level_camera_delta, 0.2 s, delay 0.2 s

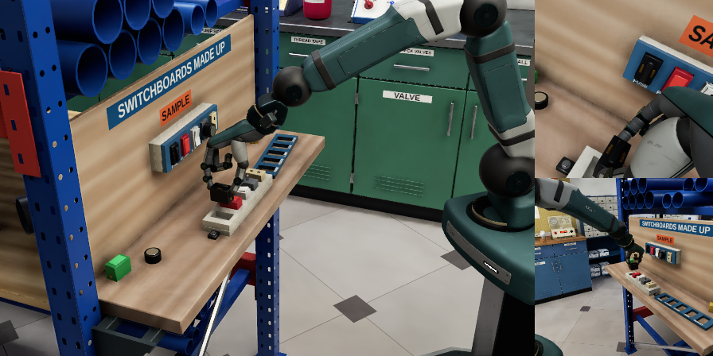R -94 604 1121, -13 94 -31, -92 0 38, 21, tips 15 22 124, 15 71 125, 6 45 63. Base. Camera 1551, 0 47 89, 100 1 0

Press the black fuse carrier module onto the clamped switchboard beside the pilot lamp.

R499522490500499500485t502522495i503479494m500500500 B500500500
